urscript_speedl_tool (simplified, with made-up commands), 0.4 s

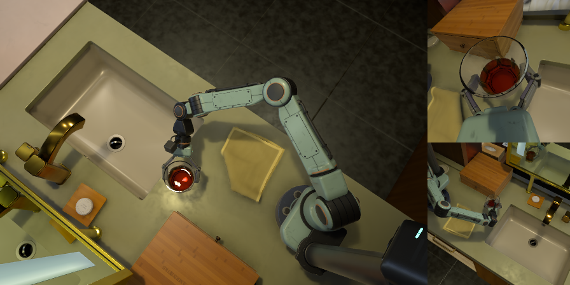R -94 925 142, -8 50 -86, -100 0 9, 80. Camera 1918, 0 96 26, 100 0 0

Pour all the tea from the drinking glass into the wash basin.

speedl(in_tool([-0.068, 0.127, -0.075, -0.62, -0.01, 0.37]), a=5)
rq_move(59)
